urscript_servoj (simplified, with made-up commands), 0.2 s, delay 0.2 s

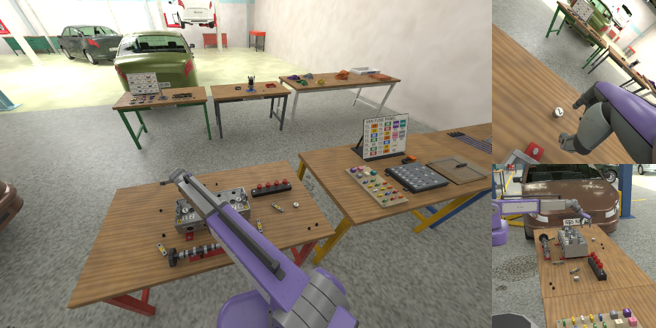R joints -29 84 208 -20 -52 37, 760 350 141, -1 2 -100, 100 0 -1, 29, tips 15 14 122, 15 81 123, 6 36 86, -9 30 77, -18 32 70. Torso joints 697. Base. Camera 38 152 905, 72 -18 -66, -25 -97 0
servoj([-0.5033, 1.4629, 0.208, -0.3541, -0.9090, 0.6449])
rq_move(175)
set_thumb([0.015, 0.014, 0.122])
set_index([0.015, 0.081, 0.123])
set_middle([0.006, 0.036, 0.086])
set_ring([-0.009, 0.030, 0.077])
set_little([-0.018, 0.032, 0.070])
set_torso([0.697])
set_base([0.000, 0.000, 0.0000])

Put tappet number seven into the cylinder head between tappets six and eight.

servoj([-0.4687, 1.3755, 0.270, -0.3719, -0.8155, 0.6454])
rq_move(174)
set_thumb([0.016, 0.013, 0.122])
set_middle([0.006, 0.036, 0.087])
set_little([-0.017, 0.033, 0.071])
set_base([0.000, 0.000, 0.0001])
